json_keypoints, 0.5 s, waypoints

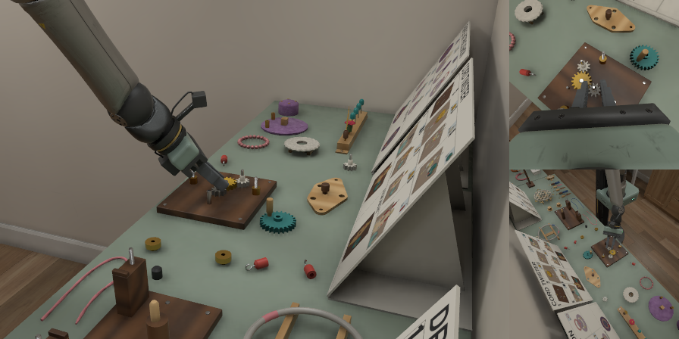R 455 -394 822, 42 -52 -74, -77 -63 0, 22. Camera -370 -765 1260, 85 31 -42, 34 -94 0
{"arm": {"points": [403.8, -331.4, 911.0, 471.0, -380.2, 821.8, 438.5, -406.9, 821.8]}}

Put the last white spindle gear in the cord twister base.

{"arm": {"points": [456.7, -381.0, 939.9, 527.5, -430.6, 854.1, 495.7, -458.0, 854.0]}}
